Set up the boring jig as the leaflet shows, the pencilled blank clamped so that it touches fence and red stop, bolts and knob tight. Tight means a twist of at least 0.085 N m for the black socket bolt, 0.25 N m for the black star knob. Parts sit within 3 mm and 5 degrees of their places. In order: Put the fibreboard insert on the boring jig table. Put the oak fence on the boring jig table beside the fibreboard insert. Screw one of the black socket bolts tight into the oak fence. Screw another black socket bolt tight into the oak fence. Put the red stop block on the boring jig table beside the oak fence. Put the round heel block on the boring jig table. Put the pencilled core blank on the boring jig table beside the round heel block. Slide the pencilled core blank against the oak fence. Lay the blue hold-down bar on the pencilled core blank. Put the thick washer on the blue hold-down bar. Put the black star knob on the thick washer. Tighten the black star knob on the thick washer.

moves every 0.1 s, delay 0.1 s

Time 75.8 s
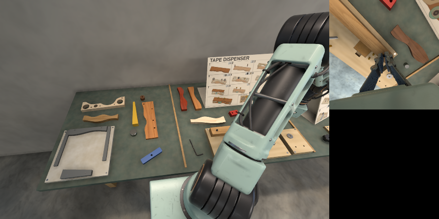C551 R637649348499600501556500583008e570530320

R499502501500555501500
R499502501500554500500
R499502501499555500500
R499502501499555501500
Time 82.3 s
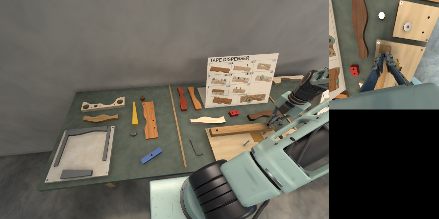C551 R637649349500600501532501405009e592527292

R499500500499558500500
R499500501500558500500
R499500501500558500500
R499500501500557501500
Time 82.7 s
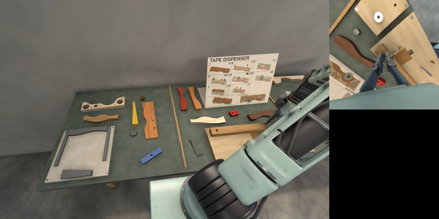C551 R637649348500600501449501414009e587526299

R499500501500558501500
R499500501500558500500
R499500501499558500500
R500500501499558500500
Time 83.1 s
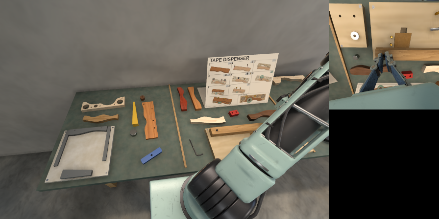C551 R637649348500600501401500484009e582525305

R500500501500557500500
R500500501500558500500
R500500501500558500500
R500500501500558500500
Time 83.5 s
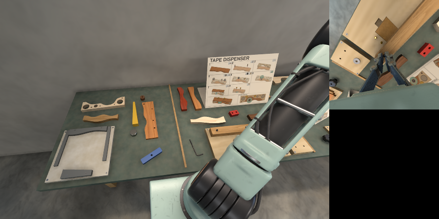C551 R637649348500600500424500565009e577526311

R500500501500558500500
R500500501500558500500
R500500501500557501500
R500500501500557501500
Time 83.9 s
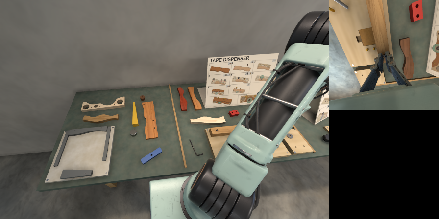C551 R637649348500600501501499600009e573528317

R500500501499558500500
R500500501499557500500
R500500501499557500500e487510517
R500500500500558500500
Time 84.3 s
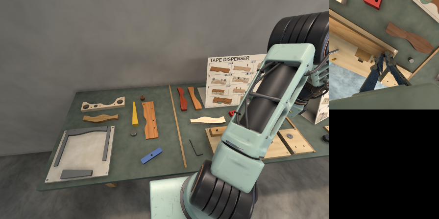C551 R637649348499600501577500564009e568531324

R500500500499558500500
R500500500499558500500
R500500500499558500500
R499500500499557500500
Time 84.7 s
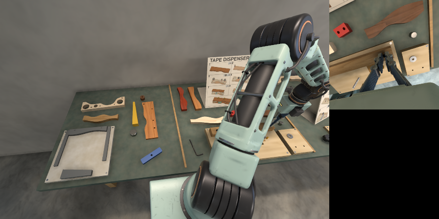C551 R637649348500600501598500482009e563536330

R499500500499557501500
R499500500500558501500
R499500500500552500500
R499500500499542500500
